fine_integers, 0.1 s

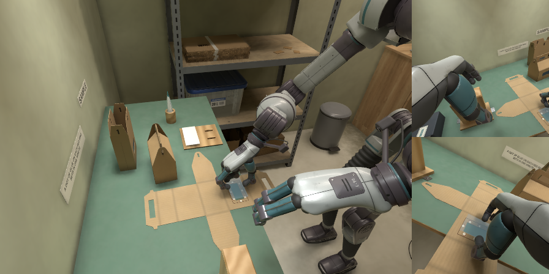R 671 58 18, 2 18 -98, 100 3 2, 27, tips 25 26 133, 25 91 135, 9 55 81. L 679 341 282, 21 -33 -92, -98 -4 -21, 90, tips 21 -3 153, 30 -113 155, 6 -113 154. Base. Camera 895 598 697, -16 -77 -62, -98 21 0
67061,5821,1767,-21011,-21758,-2130,2654,2463,2615,13343,2502,9077,13519,856,5543,8086,67907,34126,28178,21180,-21189,5928,9010,2116,-287,15336,2970,-11342,15479,626,-11332,15438,0,0,0

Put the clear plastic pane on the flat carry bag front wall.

67037,5995,1615,-21004,-21759,-2175,1124,2481,2983,13246,2560,8674,13411,855,5493,8143,67882,34112,28156,21174,-21185,5938,8976,2135,-287,15341,2969,-11363,15477,630,-11312,15436,9,-2,0
